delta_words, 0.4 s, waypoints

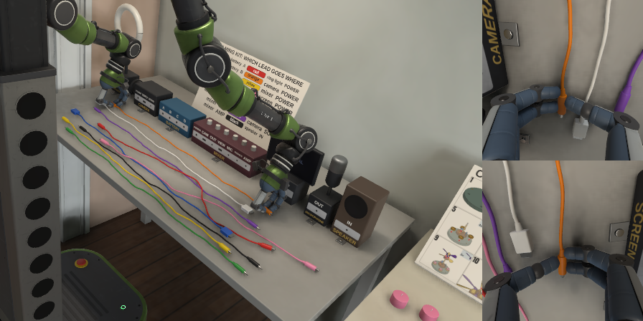R 207 744 1007, 0 100 0, 70 0 72, 6, tips 0 -13 127, 12 10 130, -12 11 130. L -344 744 1515, 8 99 9, -68 12 -72, 6, tips 0 11 126, 12 -11 130, -12 -12 130. Base. Camera 742, 9 50 86, 98 -18 0

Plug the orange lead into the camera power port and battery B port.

R left 1 away 1 tipaway 0 close 6t500503499i500498499m500498499 L right 2 up 1 away 1 tipaway 0 close 6t500499501i500502499m500503499 B500500500
